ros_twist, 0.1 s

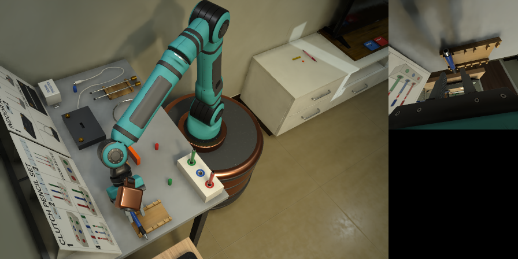R 632 443 55, -5 68 -74, -100 -7 0, 33. Camera 827 902 1152, -39 -49 -78, -86 49 12

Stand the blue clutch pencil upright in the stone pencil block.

twist: {linear: {x: 0.001, y: 0.003, z: -0.067}, angular: {x: 0.00, y: 0.00, z: 0.00}}
gripper: {position: 0.033}
